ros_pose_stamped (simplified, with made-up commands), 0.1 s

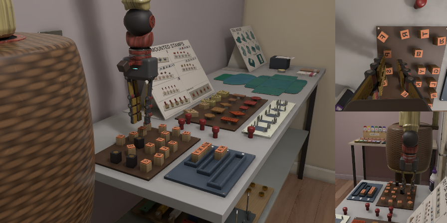R 551 85 67, 0 -1 -100, 10 -100 1, 26. Camera -181 -488 395, 79 52 -32, 55 -83 1
pose: {position: {x: 0.5512, y: 0.0847, z: 0.0671}, orientation: {x: 0.999, y: 0.048, z: -0.002, w: 0.006}}
gripper: {position: 0.0263}

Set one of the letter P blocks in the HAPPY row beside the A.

pose: {position: {x: 0.5516, y: 0.0935, z: 0.0633}, orientation: {x: 0.999, y: 0.051, z: -0.001, w: -0.002}}
